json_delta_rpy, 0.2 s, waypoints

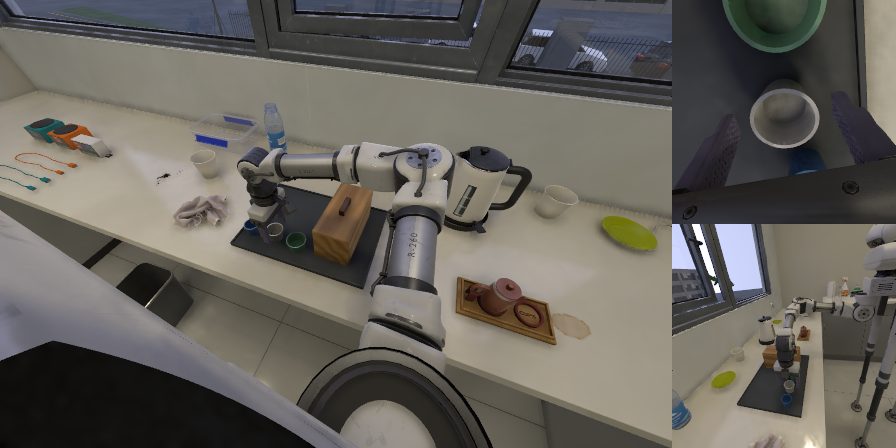R 568 406 49, 0 1 -100, -99 -11 0, 74. Base. Camera 240 35 599, 59 30 -75, 45 -89 0

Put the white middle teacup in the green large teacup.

{"arm": {"position": {"x": 0.1, "y": -0.1, "z": 0.2}, "grip": 0.31}}
